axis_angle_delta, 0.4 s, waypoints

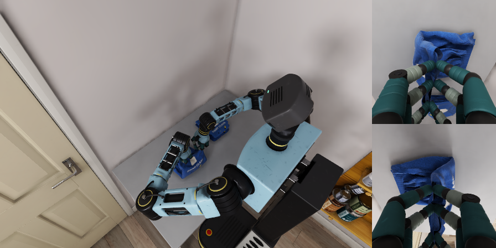R 416 -22 162, 11 13 -98, -99 4 -11, 0, tips 18 -10 129, 19 6 128, -19 5 128, -19 -5 128. L 418 98 172, 12 -13 -98, 99 7 11, 0, tips 19 10 129, 19 -5 128, -19 -7 129, -19 8 129. Base. Camera -25 480 1146, 48 -44 -76, -69 -72 -2

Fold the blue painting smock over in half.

right position: 3.1 0.1 -0.5; rotation: 0.05 -0.70 -0.71 2.3; thumb: 0.0 1.6 -0.8; index: 0.0 -2.3 -1.4; middle: 0.0 -2.3 -1.4; ring: 0.0 2.3 -1.5
left position: 3.3 0.1 -0.6; rotation: -0.03 -0.37 0.93 4.3; thumb: 0.0 -1.6 -0.8; index: 0.0 2.5 -1.6; middle: 0.0 2.5 -1.5; ring: 0.0 -2.6 -1.7
base: 0.0 0.0 0.0
